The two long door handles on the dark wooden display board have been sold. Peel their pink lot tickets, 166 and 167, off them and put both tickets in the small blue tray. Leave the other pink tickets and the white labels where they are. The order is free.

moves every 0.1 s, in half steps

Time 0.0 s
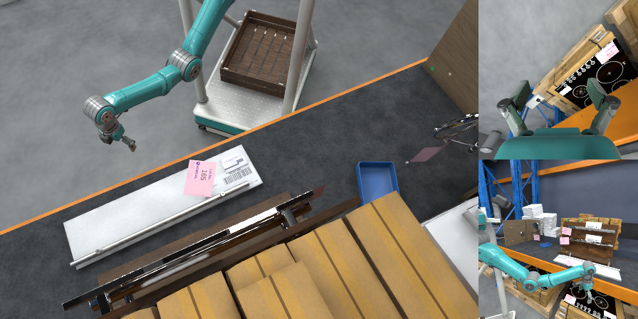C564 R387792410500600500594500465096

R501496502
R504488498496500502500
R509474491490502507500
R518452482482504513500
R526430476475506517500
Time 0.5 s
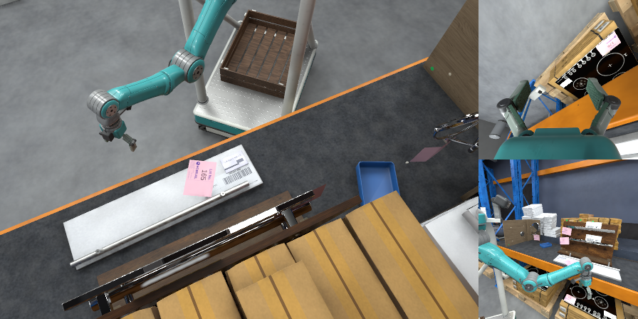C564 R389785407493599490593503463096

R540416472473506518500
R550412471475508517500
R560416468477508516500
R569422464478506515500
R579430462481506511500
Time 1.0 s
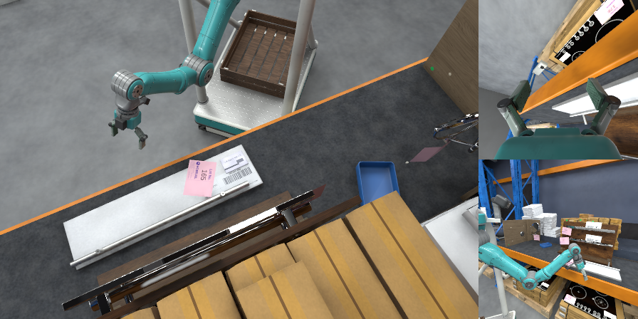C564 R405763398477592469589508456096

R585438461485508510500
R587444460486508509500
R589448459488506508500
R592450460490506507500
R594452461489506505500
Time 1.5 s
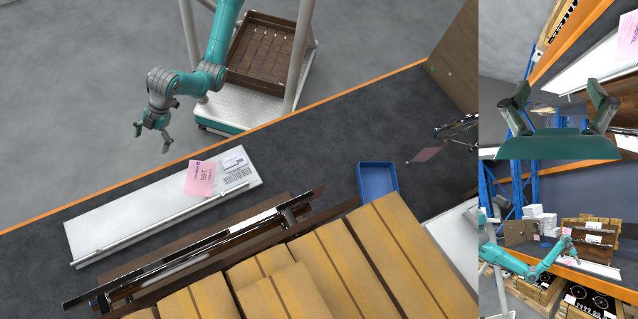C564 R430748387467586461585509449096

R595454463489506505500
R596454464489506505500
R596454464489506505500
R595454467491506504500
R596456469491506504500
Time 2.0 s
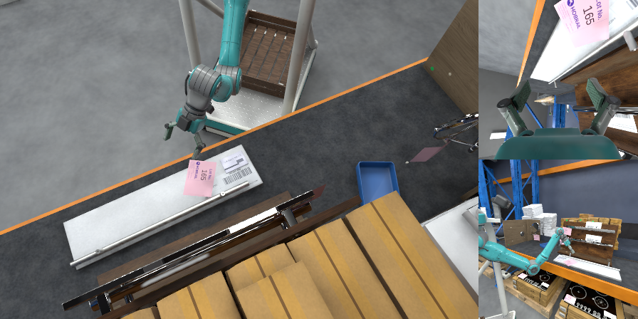C564 R453738378461581456582508443096

R597456471491506504500
R597454471493506503500
R598454472493506503500
R599456474493506503500
R599456474493506503500
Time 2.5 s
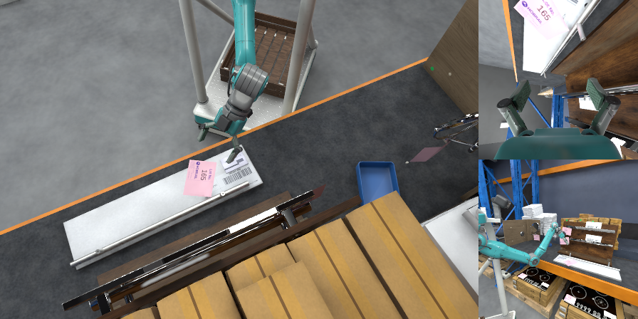C564 R483725368455576453578507437096

R599454474493506503500
R598454477493506503500
R599454479493506503500
R599454479491504504500
R599454479490504503500
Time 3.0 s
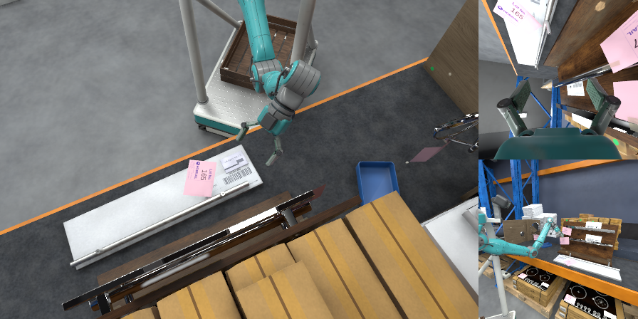C564 R510713361449571450574505433096

R598454477492506502476
R597454475493506503500
R599454474491506504460
R598456472488506503460
R593456468488506503460
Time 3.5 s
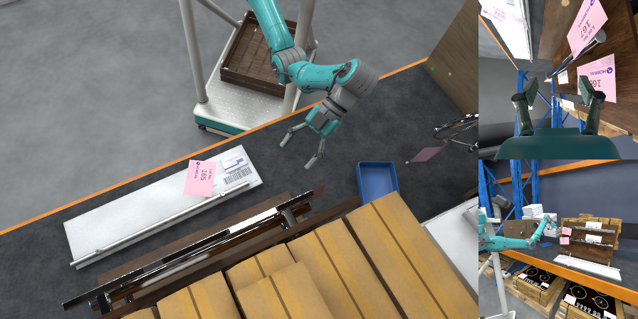C564 R537701353444565449569502427062

R588456457489506505474
R584458448487508506500
R565468451487506504500
R542476459490504503500
R520486472494502501500
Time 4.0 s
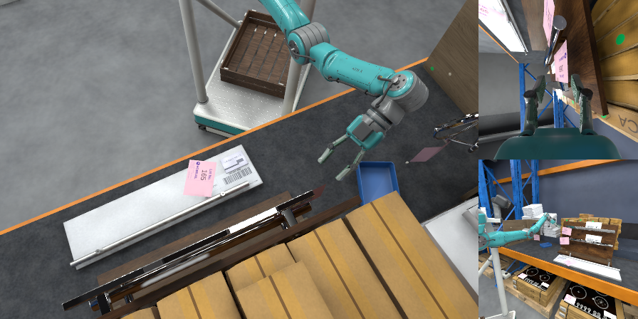C564 R555694341437557448563499423047

R506492490
hold
hold
hold
hold
hold
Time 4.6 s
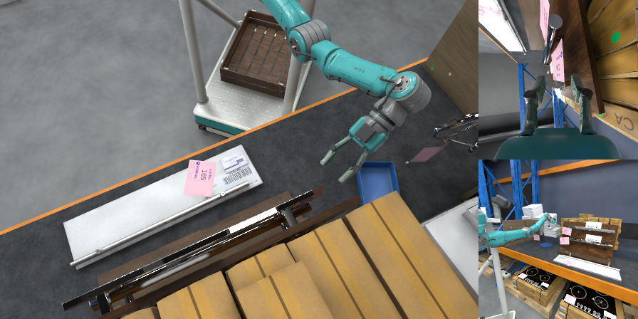C564 R556693340437557447563498423047

R495496504
R494494505
hold
hold
R497500504
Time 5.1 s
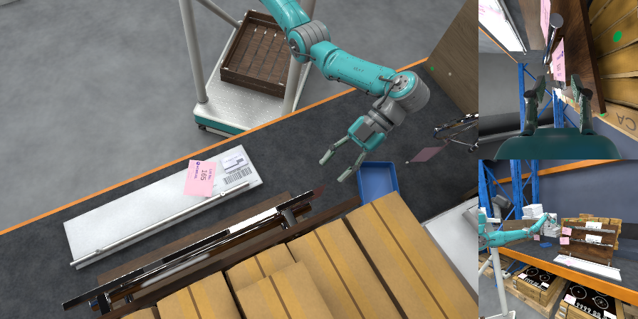C564 R555693340437557447563498423047

R488514495
R479530484
R467540474501498502500
R462540472
R463534474
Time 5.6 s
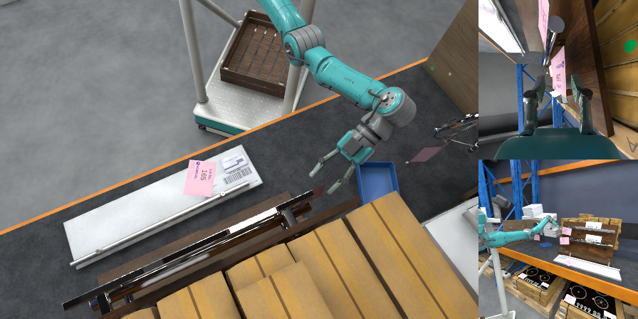C564 R549702334437557447564499423047

R472524480
R484510490
hold
hold
R500498504500500500460
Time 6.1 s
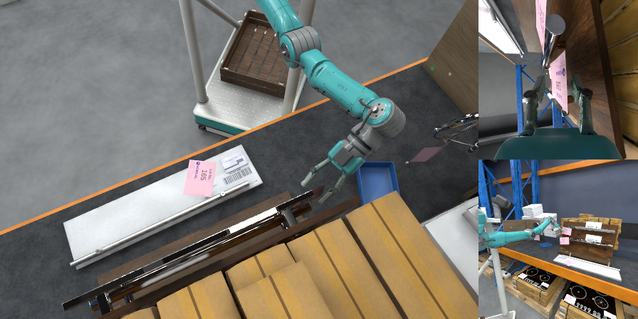C564 R545705331437556446564499423047

R499498503500500500460
R497496504500500500460
R497496504500500500460
R500496504500500500471
R500496504
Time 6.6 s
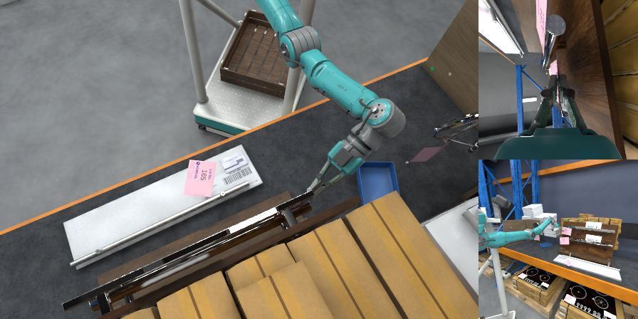C564 R545705331437557447564499423003

R498496505
R493496512
R489496523
R483498537
R478498551
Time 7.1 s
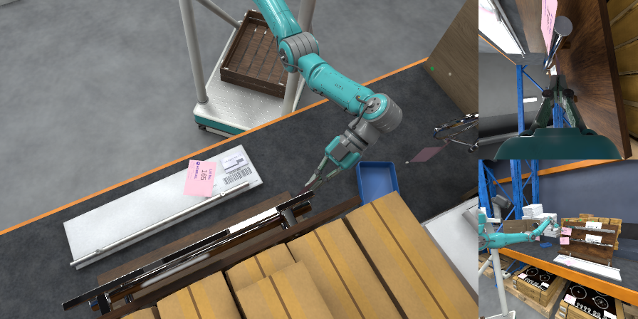C564 R544705334437557447564499423000

R472500561
R470500566
R473500558
R481498543
R489498523
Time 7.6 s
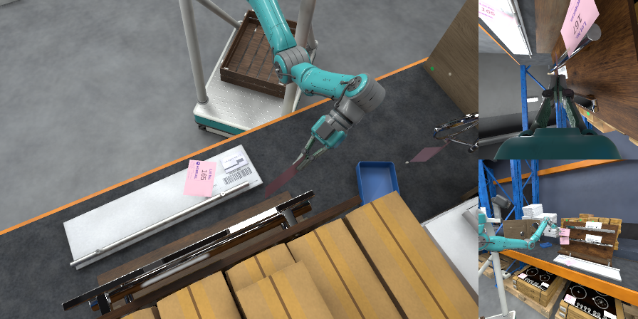C564 R537706350438557446565498424000

hold
hold
hold
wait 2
R500496504
R502496504
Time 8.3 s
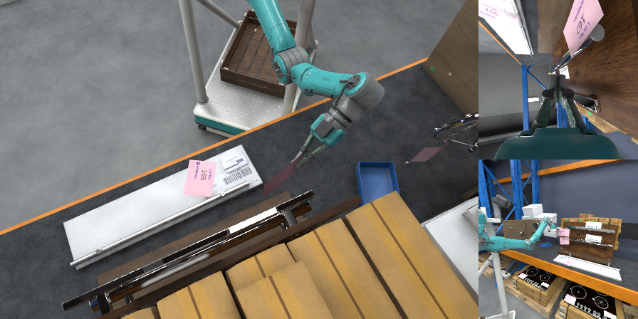C564 R537706350437557447564499423000

hold
hold
hold
R519506522497504490500
R542518540498510481500
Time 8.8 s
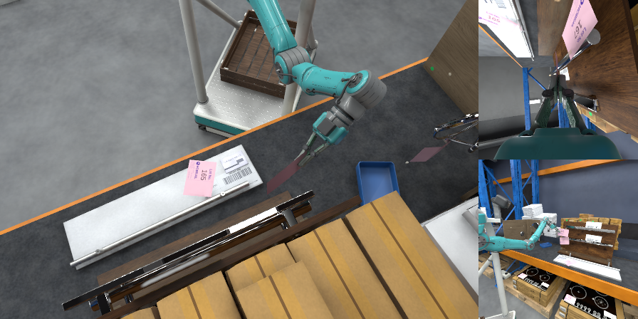C564 R540708353439559447562495422000

R562526550496514473500
R575532553495516467500
R585534547494516465500
R589532537496514464500
R589530523498512463500
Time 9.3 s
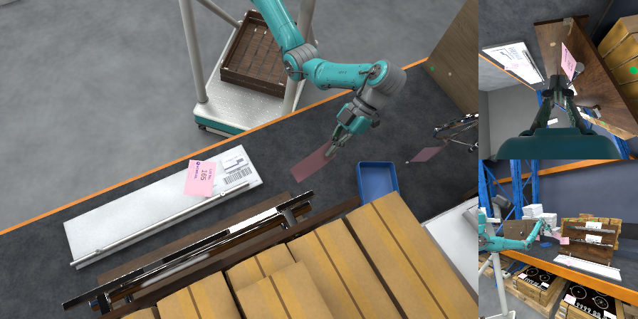C564 R562717364452573452546474415000

R587526515499510461500
R584520508501510462500
R580512504503508461500
R573506500508506461500
R567500501512506461500
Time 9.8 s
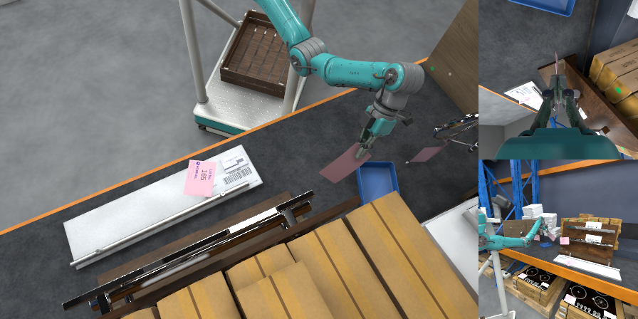C564 R583722365474586457529465411000

R562496503515506462500
R557494503516506464500
R554494505518504464500
R553494508518504464500
R553494508521506465500
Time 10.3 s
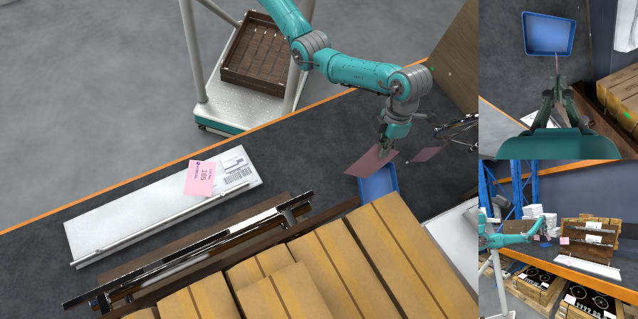C564 R599722366502596473513473405000

R551496509522506467500
R549500509522506467500
R546504509524506466500
R539512508525506468500
R531518505525506470500
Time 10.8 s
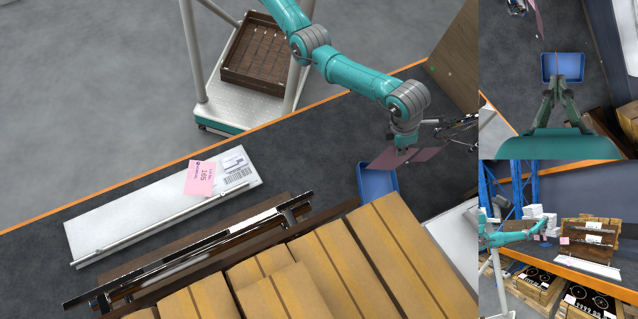C564 R614725368531595495501495400000

R520532504526506472500
R508540503527506473500
R498546501524506477500
R493538499520504481500
R493522499511502490500
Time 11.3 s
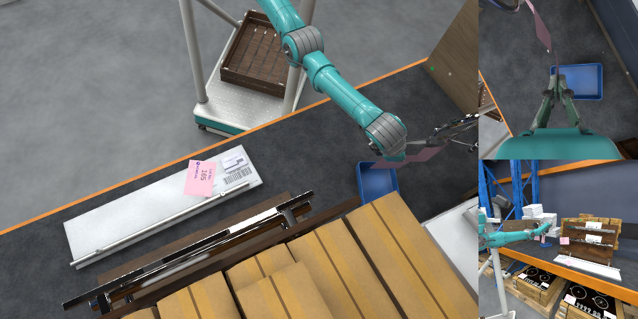C564 R615736368549586514497517402000

hold
hold
hold
hold
hold
R488520521499500498500
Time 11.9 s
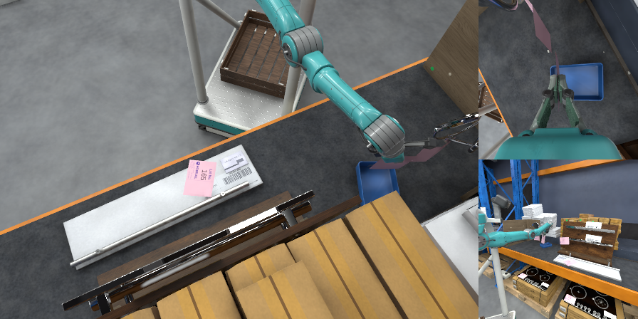C564 R615736368550586514497517402000

R479546539500500496500
R481556538
R490542520
R497528499497498499500
R498516479489500501500
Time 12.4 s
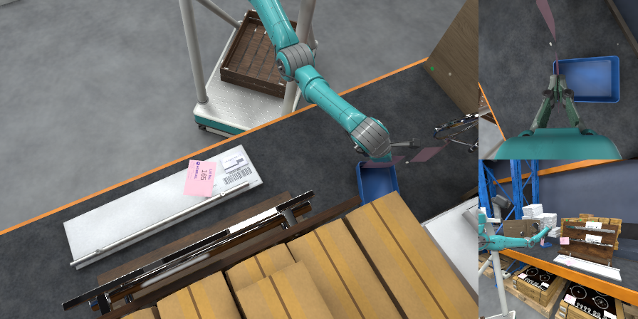C564 R612748373551585514498517402000

R497508466483500502500
R497512462480500501500
R497522462478502500500
R498532463478502500500
R498542468479500499500
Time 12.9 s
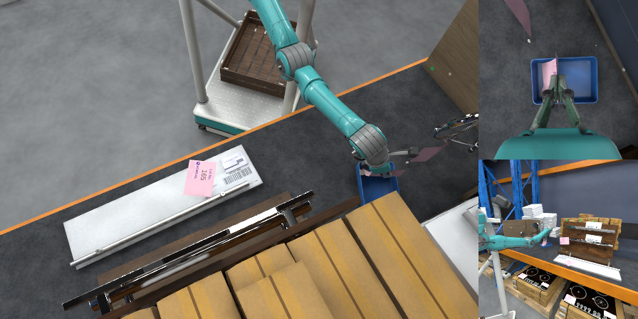C564 R612754362551586498498499400000

R498552472480500501500
R497556486483500502510
R498554501487500500500
R497550508491502500500
R499546507
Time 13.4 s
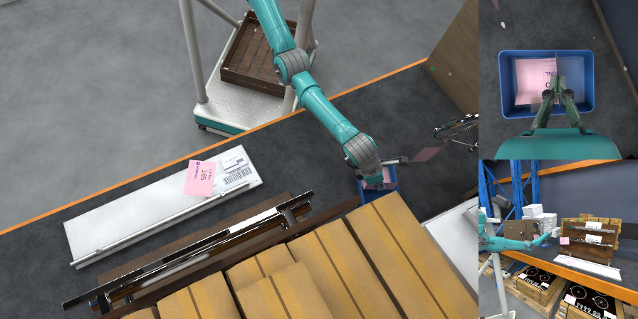C564 R611769359550585487498487401002

R500532504
R499514503
hold
R499498503
hold
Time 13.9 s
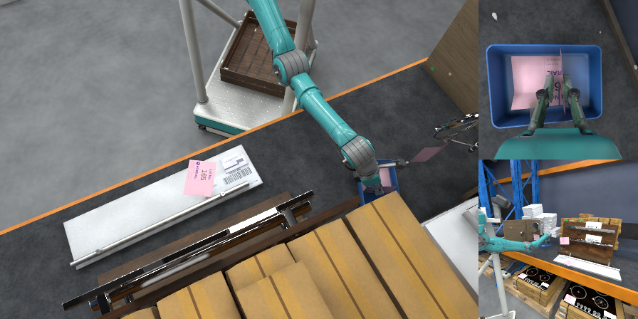C564 R612774359550585487498486401016

hold
hold
R499502503
R499504503
R499506503
hold
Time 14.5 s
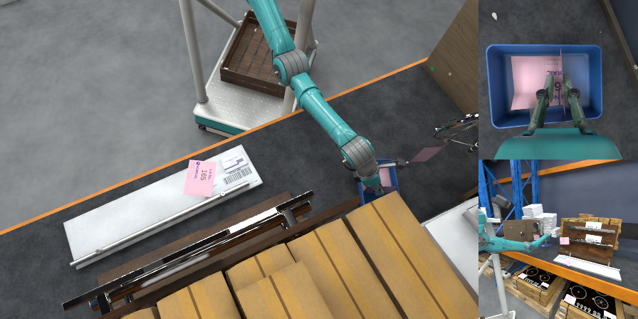C564 R612774359550585487498486401016

hold
R499504503482500500522
R500500504467500501540
R500498504461500501540
R501496497461500501540
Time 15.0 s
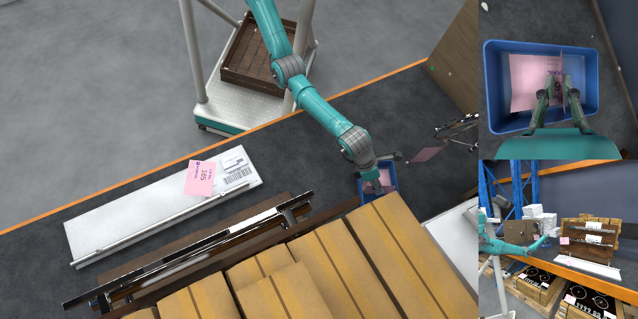C564 R611773359550580468498464407016

R504494489461500501540
R506492484464500500540
R506498481478500500540
R508500480491500500536
R505498487
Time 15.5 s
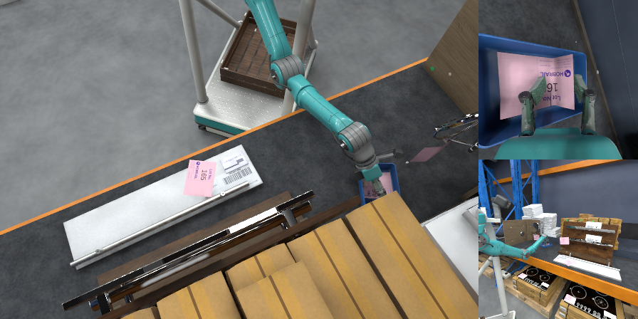C564 R613772353550572452498446416056

R501498497
hold
hold
hold
hold
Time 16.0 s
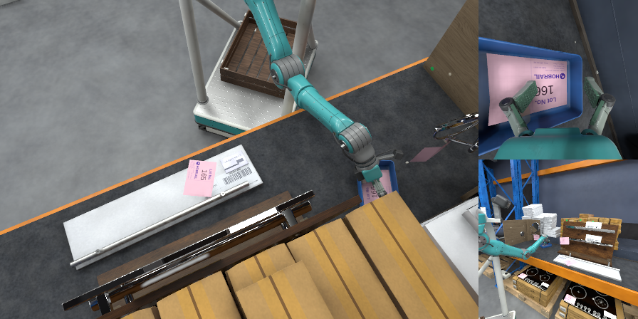C564 R613772353550572452498446416088

R498486505
R496472506
R494456505498500505500
R493446503500500513500
R492442502501500524500
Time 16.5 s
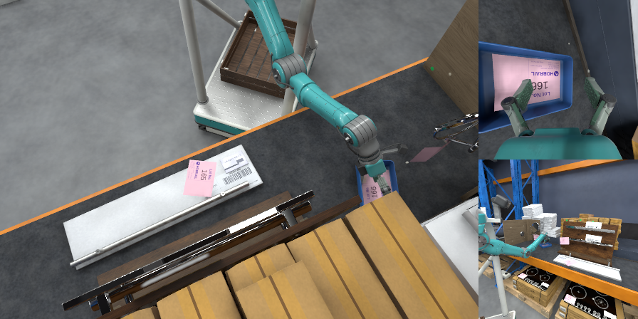C564 R612764354546574452501445416090

R488448499502500532500
R482454495501500535500
R472462493500500538500
R467468496499500538500
R465470497500498538500
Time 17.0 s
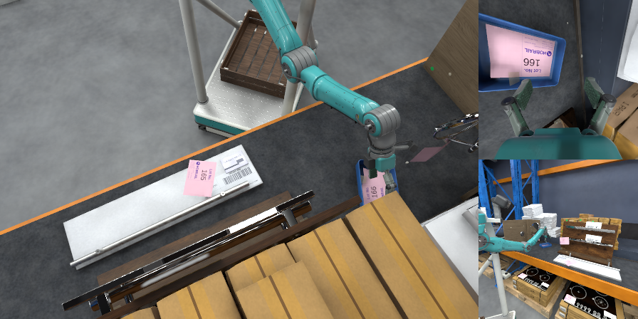C564 R605753352517586453521450416090

R461472497501498539500
R458476496501500539500
R457478499499500538500
R455478499499498538500
R455480499500498538500
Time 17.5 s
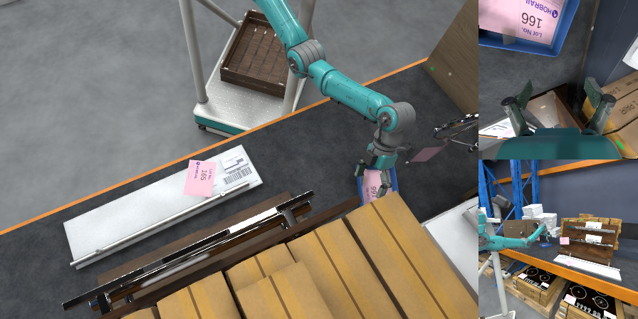C564 R594748351487587453538461416090

R455480499500500538500
R453480500500500538500
R453480499500500538500
R453480499501500539500
R453482500501500539482
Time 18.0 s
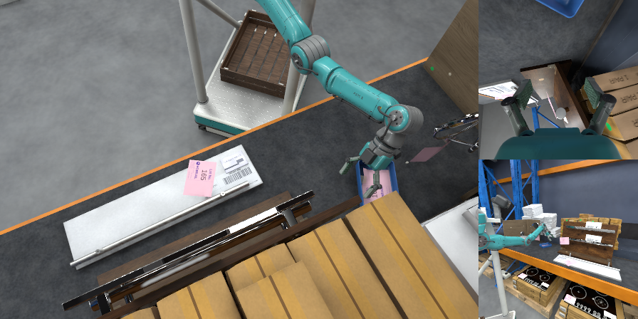C564 R581743350457578454550478416090

R455482499500498538500
R455480499500498538460
R455482499500500538460
R455482499500500538460
R457482499501500539460
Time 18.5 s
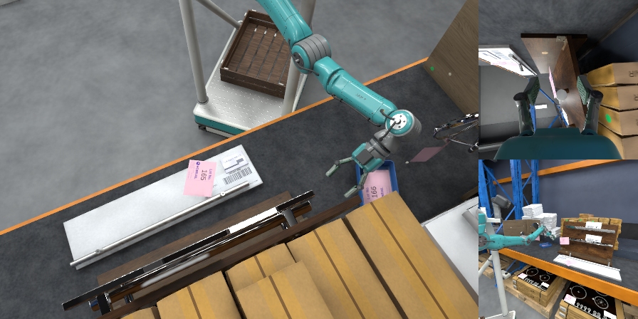C564 R570739349435561454555496417068

R459484498501500539500
R461484497500500538500
R462486496501498535500
R470488497500498527500
R479494499500500518500
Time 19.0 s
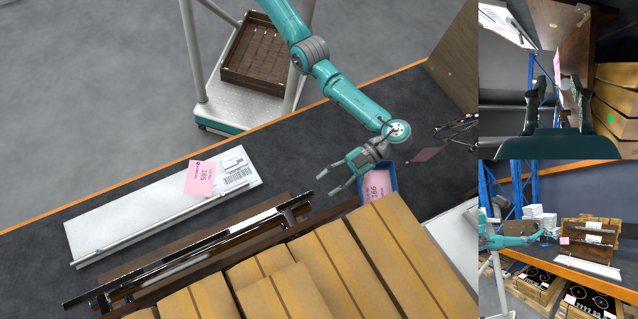C564 R560736347419537454554516417044

R489496501501500511500
hold
hold
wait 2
R481504494
R464512484500502500500
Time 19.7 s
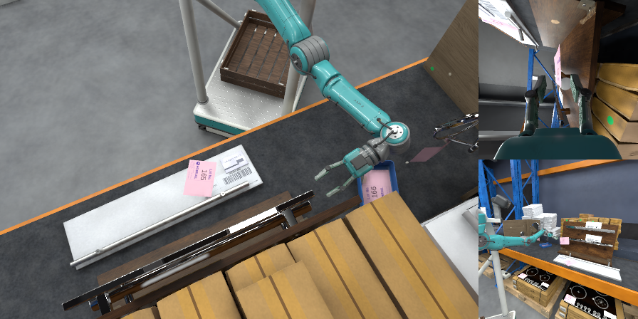C564 R558737346418534454553518417044

R448518476
R445518473
R451516477
R466512485
R481504494
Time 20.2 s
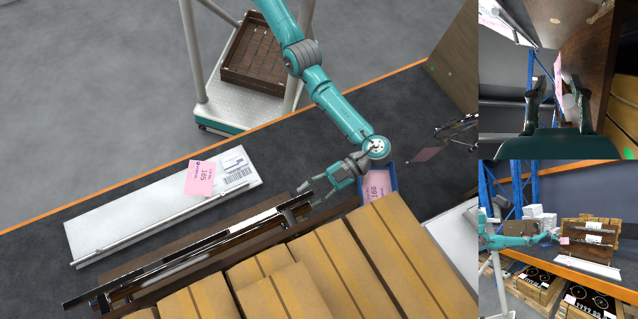C564 R546742339417534455553518417044

hold
hold
R500496504500500500460
R499496503500500500460
R499496503498500501460
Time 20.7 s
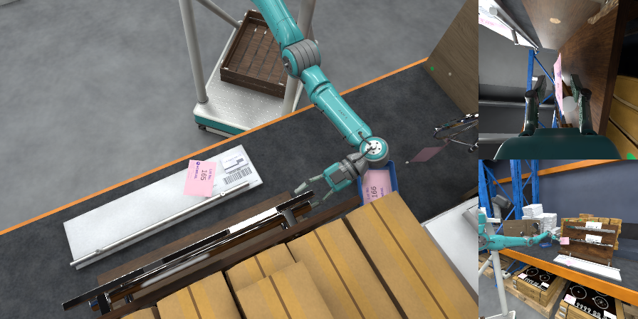C564 R545742339417534455552518417044

hold
hold
R499496503500500500464
hold
hold
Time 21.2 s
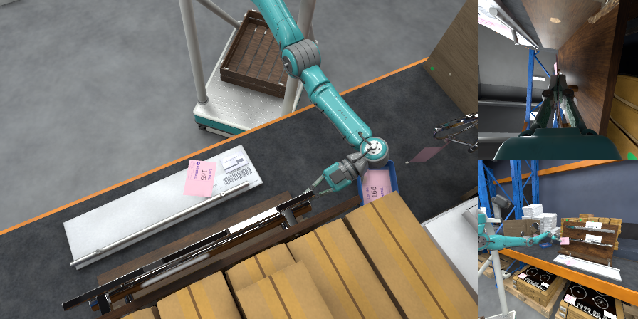C564 R545742339417534455552517416000

R499496503
R496496511
R491496522
R483498537
R476498552500500500500
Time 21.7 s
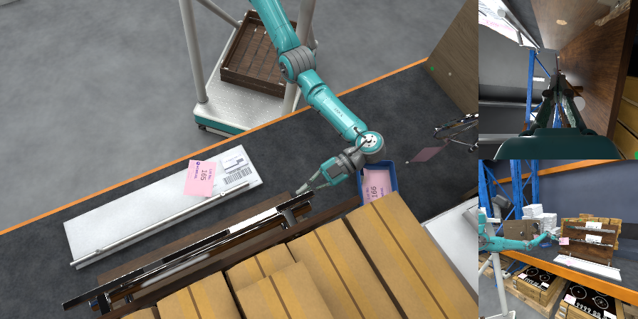C564 R543742343418534455553518417000

R471498563
R470500566
R474500557
R481498543
R489498523
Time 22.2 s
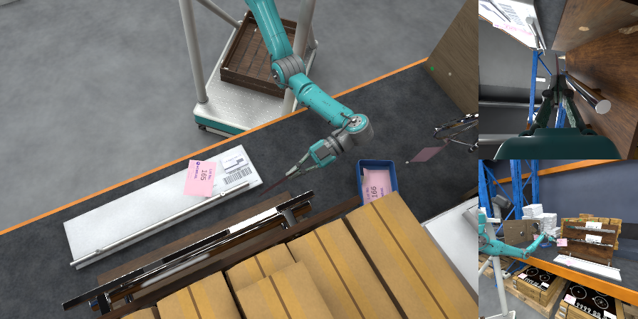C564 R537743358418534455553518417000

R495496509
hold
hold
R512494501500502491500
R528490502503506483500
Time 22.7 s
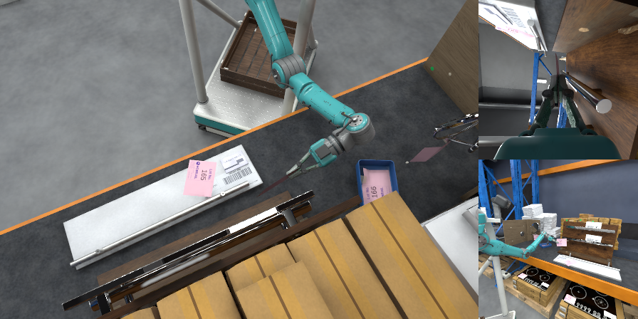C564 R537743358418536456553517417000

R545484501505508473500
R554480501506510466500
R559478502507512463500
R561480502506512462500
R561478502506512462500
